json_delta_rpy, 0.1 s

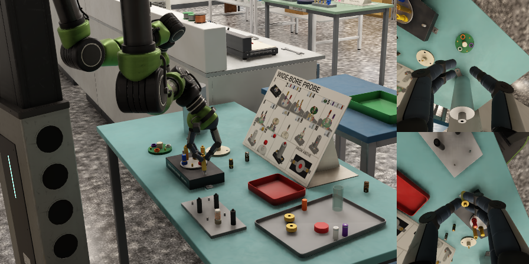R 364 -61 885, 0 0 -100, -69 72 0, 2, tips 0 -9 145, 12 9 146, -12 10 146. L 477 326 988, 0 0 -100, -26 97 0, 25, tips 0 22 146, 12 -20 147, -12 -20 147. Base. Camera -549 -1254 1511, 56 75 -34, 79 -61 -5

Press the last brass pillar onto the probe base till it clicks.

{"right": {"position": {"x": 8.4, "y": 23.1, "z": 0.3}, "grip": 0.00}}
